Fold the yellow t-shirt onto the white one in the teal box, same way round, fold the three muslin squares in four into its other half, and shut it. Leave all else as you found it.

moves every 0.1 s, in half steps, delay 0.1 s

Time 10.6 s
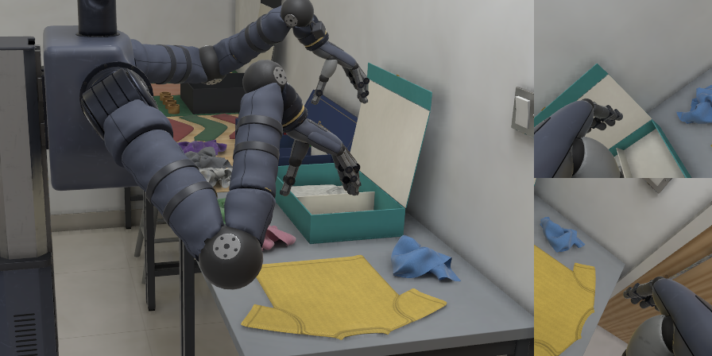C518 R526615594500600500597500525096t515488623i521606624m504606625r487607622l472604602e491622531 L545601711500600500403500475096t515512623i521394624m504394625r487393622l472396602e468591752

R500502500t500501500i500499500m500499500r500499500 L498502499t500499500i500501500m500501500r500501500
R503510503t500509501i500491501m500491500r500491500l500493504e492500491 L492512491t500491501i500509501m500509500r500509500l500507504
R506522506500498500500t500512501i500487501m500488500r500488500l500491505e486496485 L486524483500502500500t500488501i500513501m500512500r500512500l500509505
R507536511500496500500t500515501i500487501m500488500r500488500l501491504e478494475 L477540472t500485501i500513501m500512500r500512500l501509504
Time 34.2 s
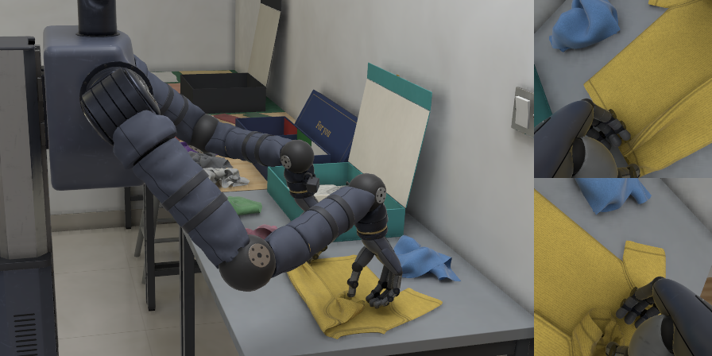C518 R553680621460591487586542527031t515524624i521570625m504570625r487570621l473572609e496639564 L524680673459591490412458477031t515476624i521431625m504431625r487430621l472428610e466628731

R523456507503494489500t500499500m500501500 L523460507502498488500
R529454509505492485500 L529458509503500484500
R534466510507490483500 L535468509505504483500
R539484510508488481500 L537484509503506482500
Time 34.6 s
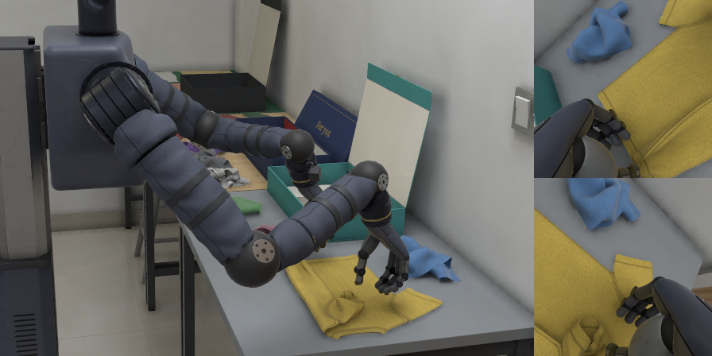C518 R559671623469594488588533533034t515522624i521571625m504571625r487572621l473574609e499636564 L530672675468594491409467476031t515476624i521431625m504431625r487430621l472428610e468625733

R543496511510488482500 L538496512504508480500
R547502512510486482500 L540502514504510480500e499492510
R550506513510484482500 L542504515504512480500e500492508
R552508514510484482500 L545508516503510478500e498496508
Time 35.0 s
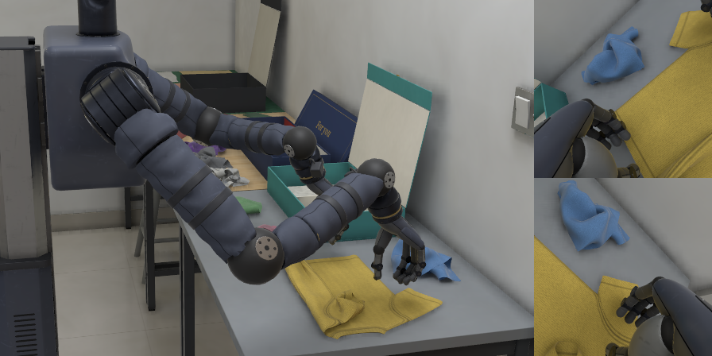C518 R569671626483598492588519544034t515522624i521571625m504571625r487572621l473574609e500635564 L539672677481598496404481482031t515476624i521431625m504431625r487430621l472428610e468624734

R557514513510484480500 L548512515503510478500
R559518512510484480500 L549516517504510480500
R549520511509488484500 L542516515503510484500
R537516509505492489500 L530514511502508488500
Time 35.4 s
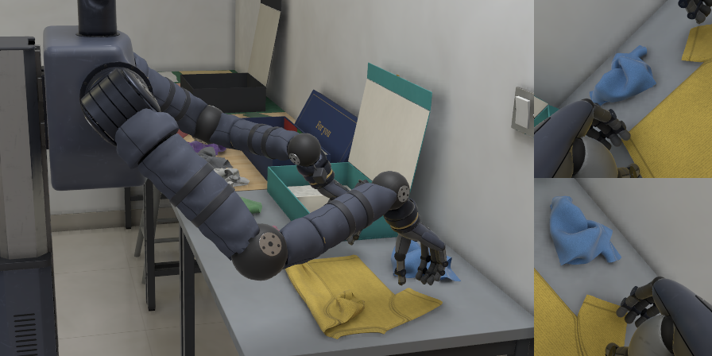C518 R581674629496600498584505555034t515522624i521571625m504571625r487572621l473574609e502634567 L550675681495600500401495489031t515476624i521431625m504431625r487430621l472428610e468624734

R520510504504496493500 L515508505500504492500
L504502501
R498502499500500500500
hold
